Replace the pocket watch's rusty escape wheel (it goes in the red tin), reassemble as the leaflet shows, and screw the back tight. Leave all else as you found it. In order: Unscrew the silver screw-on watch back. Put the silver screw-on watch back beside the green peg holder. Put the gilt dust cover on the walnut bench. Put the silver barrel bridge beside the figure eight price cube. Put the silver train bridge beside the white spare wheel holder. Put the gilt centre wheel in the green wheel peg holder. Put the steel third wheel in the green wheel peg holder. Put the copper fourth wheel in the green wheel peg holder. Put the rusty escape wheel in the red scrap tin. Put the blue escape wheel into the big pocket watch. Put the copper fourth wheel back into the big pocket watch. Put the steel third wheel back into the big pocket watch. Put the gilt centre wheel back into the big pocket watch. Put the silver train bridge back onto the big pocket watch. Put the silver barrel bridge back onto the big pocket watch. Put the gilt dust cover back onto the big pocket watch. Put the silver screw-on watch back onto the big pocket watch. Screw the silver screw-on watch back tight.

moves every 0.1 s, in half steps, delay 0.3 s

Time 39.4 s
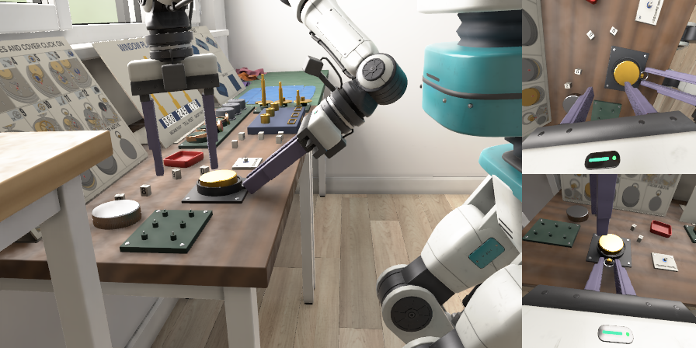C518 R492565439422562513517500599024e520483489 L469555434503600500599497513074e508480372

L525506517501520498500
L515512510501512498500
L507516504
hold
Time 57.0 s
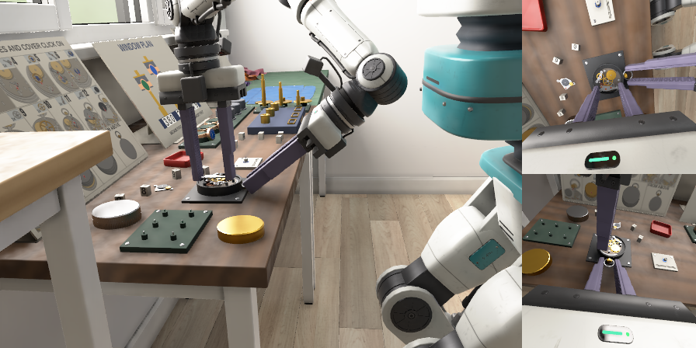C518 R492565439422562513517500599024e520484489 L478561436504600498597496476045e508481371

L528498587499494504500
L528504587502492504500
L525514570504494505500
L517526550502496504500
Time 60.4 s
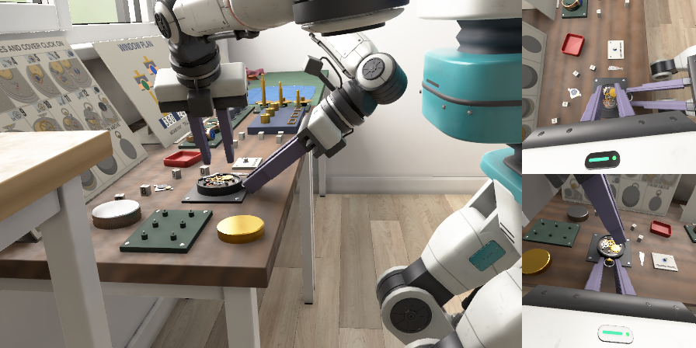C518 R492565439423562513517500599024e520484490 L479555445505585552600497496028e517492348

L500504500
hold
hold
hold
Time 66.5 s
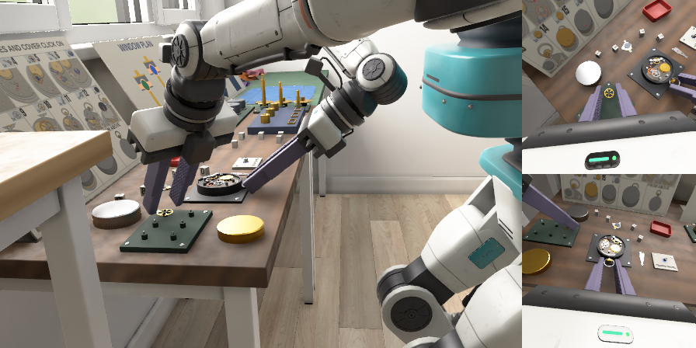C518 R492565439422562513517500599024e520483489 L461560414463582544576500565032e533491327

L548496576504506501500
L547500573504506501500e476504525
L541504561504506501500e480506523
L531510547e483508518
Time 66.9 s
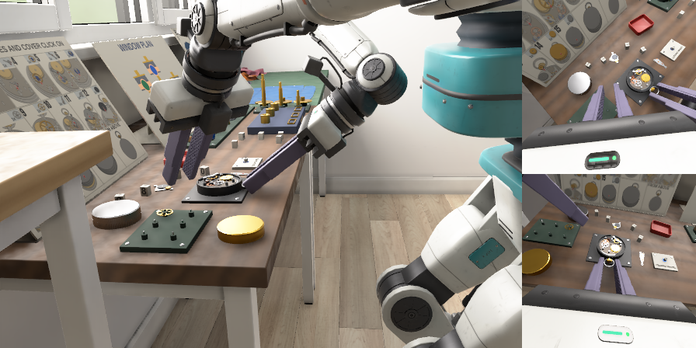C518 R492565439422562513517500599024e520483489 L467554424464581546578499562023e531490329

L520518531502502501500
L510518514
L502514504
L500508500
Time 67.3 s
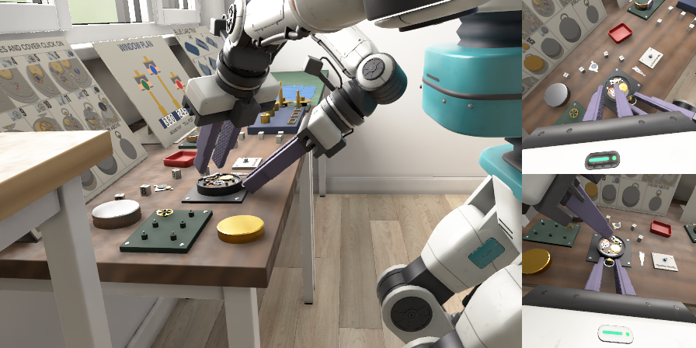C518 R492565439422562513517500599024e520483489 L477555437465580550580498560023e526491334

hold
hold
hold
hold
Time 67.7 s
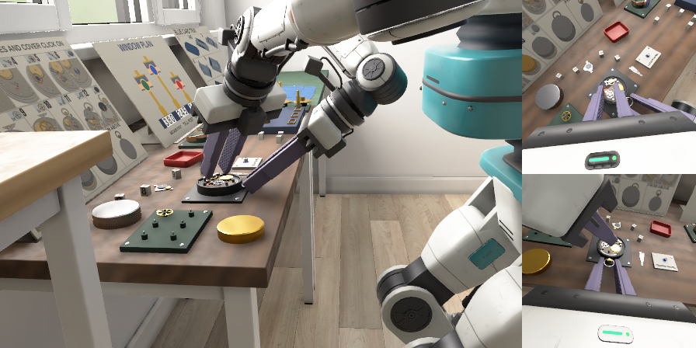C518 R492565439422562513517500599024e520483489 L478558439465579550581498559023e526493335

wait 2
L500506500
L501514498
L503516499
L500512500
hold
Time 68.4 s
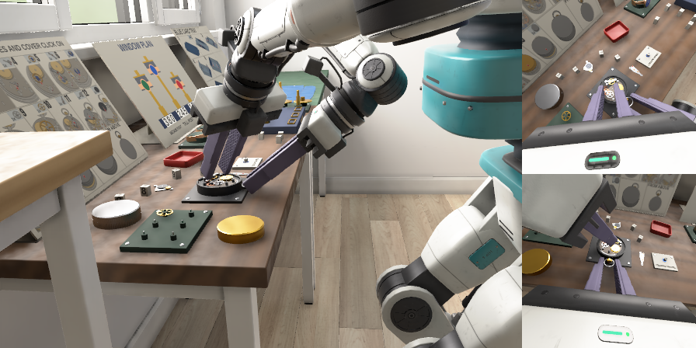C518 R492565439422562513517500599024e520484489 L478558439465579550581498559023e526493335

hold
hold
L500500500500502500492
hold
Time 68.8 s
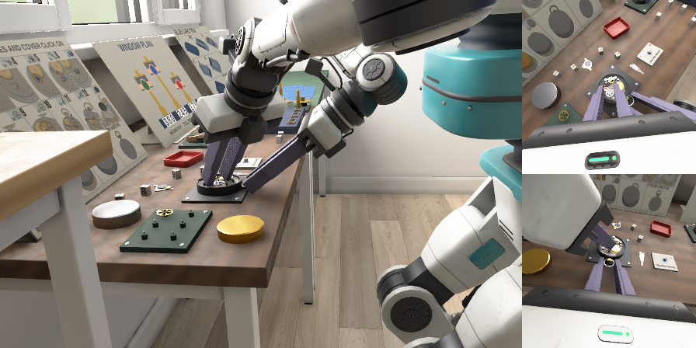C518 R492565439422562513517500599024e520484489 L478561439465579550580498559023e526494335

L501500498
hold
hold
hold
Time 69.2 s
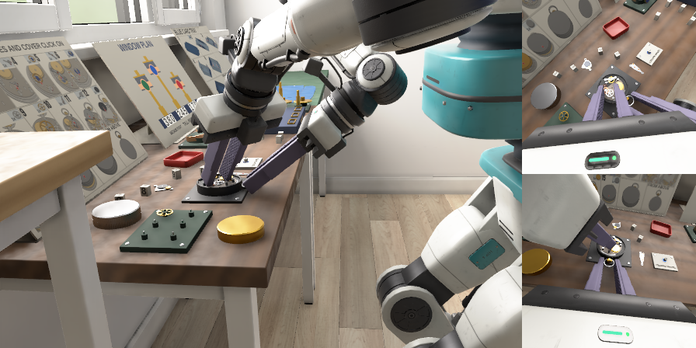C518 R492565439422562513517500599024e520484489 L478561439466579550581498559023e526494335

L499496502
L499490502
L500486500
L500488500
L500492500
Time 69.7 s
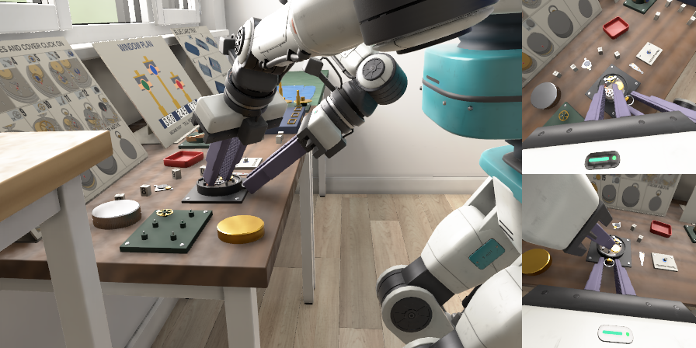C518 R492565439422562513517500599024e520484489 L478561439466579550581498559018e526494335

hold
hold
hold
L496484492
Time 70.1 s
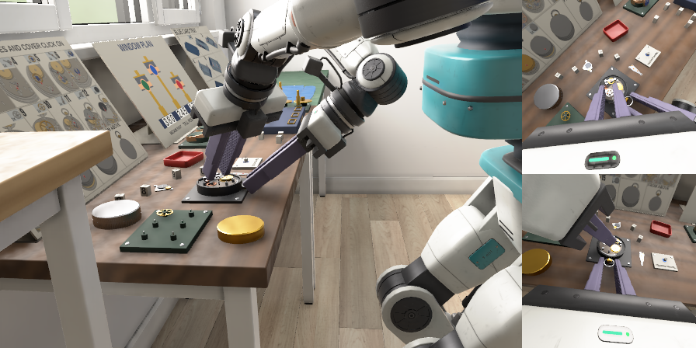C518 R492565439422562513517500599024e520484489 L478558439466579550581498559018e526493335

L495470479
L489476452502500501500
L480490426502498504500
L476498414502498504500
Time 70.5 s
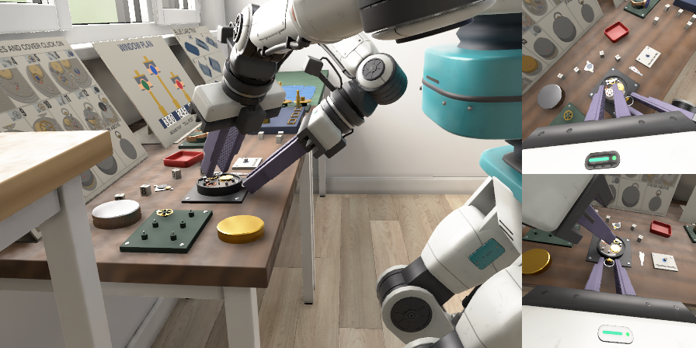C518 R492565439422562513517500599024e520484489 L477556438465579550581498559018e526493334

L478502415502500504500e554488457
L481508429e540488469
L485518447501500503500
L491530470
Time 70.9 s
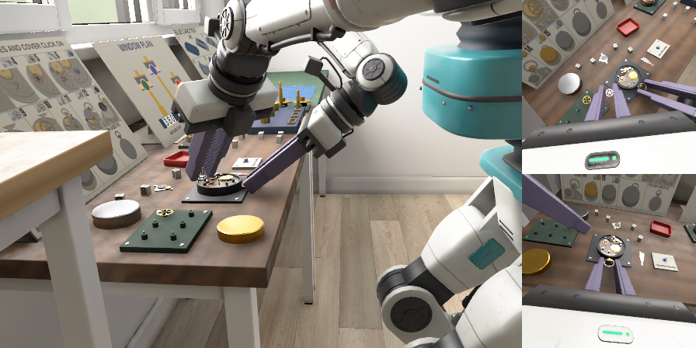C518 R492565439422562513517500599024e520484489 L473554422463578551581499559018e535490325

L497536486
L499530497
L500520500
L502514501
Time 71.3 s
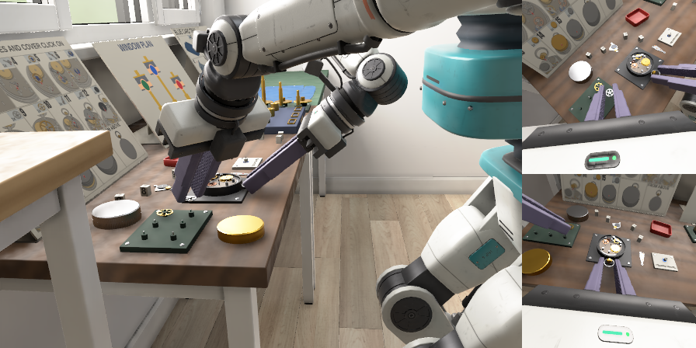C518 R492565439422562513517500599024e520484489 L470558412462577552581500559018e542490320

L500512500
L500508500
L500502500
hold
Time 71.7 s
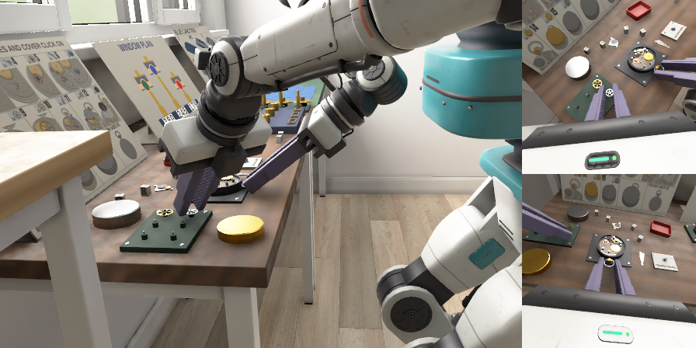C518 R492565439422562513517500599024e520483489 L470563412462577552581500559018e542491321

hold
L500502500500500500510
L500502500500500500509
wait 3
L500498500
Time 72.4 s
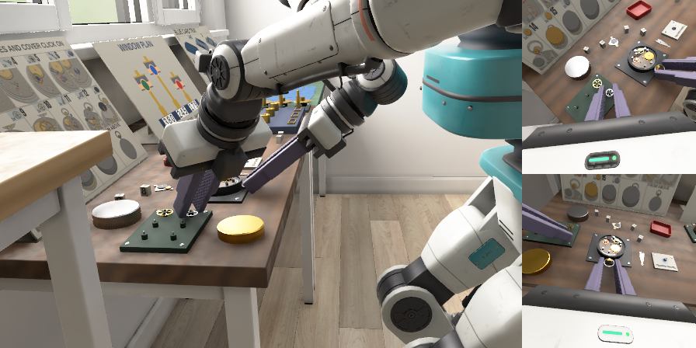C518 R492565439422562513517500599024e520483489 L470563412462576552581500559018e542492321

L501486503
L501466506500498500500
L502454523499496497482
L507458551498492496500
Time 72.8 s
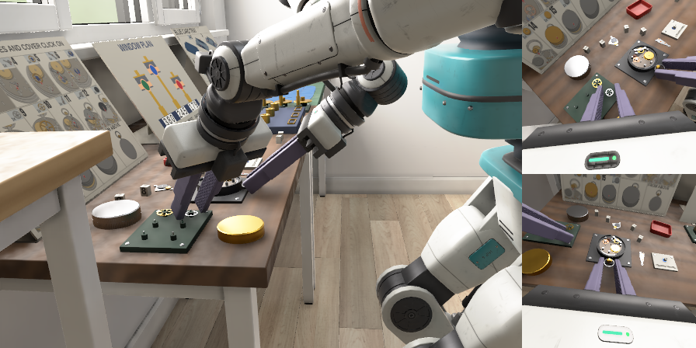C518 R492565439422562513517500599024e520483489 L470563412462577552581500559027e542492321

L511470577498488496500
L512488593498486496500e434504554
L510500592498486496500e433510563
L509508576498488499500e445514560
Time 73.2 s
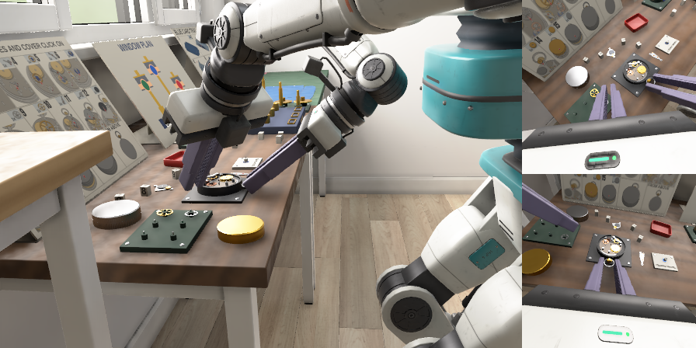C518 R492565439422562513517500599024e520483489 L471555420461578549578499563009e539490322

L507516551500490500500
L504522522
L501518506
L502510501
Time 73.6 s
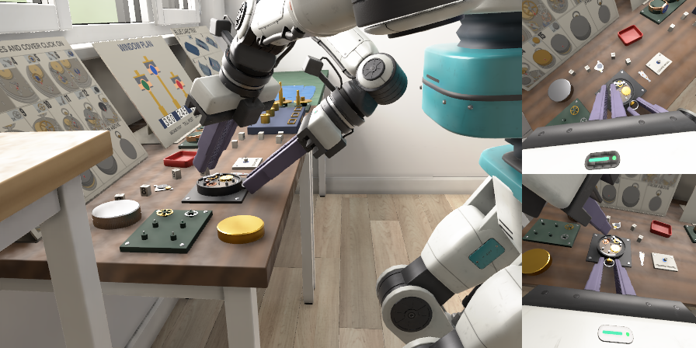C518 R492565439422562513517500599024e520483489 L474555438458579544572499570009e526492335

hold
hold
hold
hold
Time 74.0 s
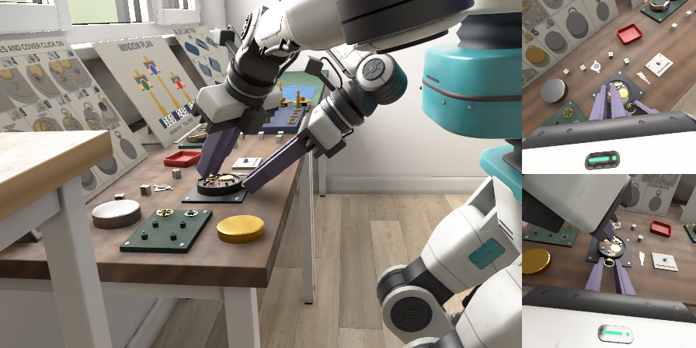C518 R492565439422562513517500599024e520483489 L474558439457579544571499571009e524494338

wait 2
L498506499
L499512497
L501514498
L500510500
hold
